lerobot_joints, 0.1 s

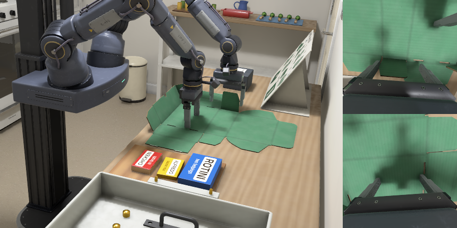R joints -11 60 9 91 -47 41 56, 499 -41 15, 7 0 -100, -2 -100 0, 110. L joints -18 63 -21 71 -2 49 -83, 591 130 40, 3 0 -100, -100 4 -3, 110. Torso joints 534. Base. Camera 824 -1417 644, -26 88 -40, 95 31 6
{"right_j1.pos": -11.1, "right_j2.pos": 59.7, "right_j3.pos": 9.5, "right_j4.pos": 91.4, "right_j5.pos": -46.8, "right_j6.pos": 41.3, "right_j7.pos": 55.7, "right_grip.pos": 100, "left_j1.pos": -18.0, "left_j2.pos": 62.6, "left_j3.pos": -20.9, "left_j4.pos": 71.4, "left_j5.pos": -2.1, "left_j6.pos": 48.5, "left_j7.pos": -83.3, "left_grip.pos": 100, "t1.pos": 533.9, "forward.pos": 0.0, "left.pos": 0.0, "turn_left.pos": 0.0}

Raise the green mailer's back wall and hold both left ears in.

{"right_j1.pos": -12.0, "right_j2.pos": 61.0, "right_j3.pos": 8.3, "right_j4.pos": 91.1, "right_j5.pos": -47.8, "right_j6.pos": 41.0, "right_j7.pos": 56.7, "right_grip.pos": 100, "left_j1.pos": -19.5, "left_j2.pos": 60.0, "left_j3.pos": -21.6, "left_j4.pos": 78.3, "left_j5.pos": -2.8, "left_j6.pos": 40.4, "left_j7.pos": -82.5, "left_grip.pos": 100, "t1.pos": 533.2, "forward.pos": 0.1, "left.pos": -0.2, "turn_left.pos": 0.0}
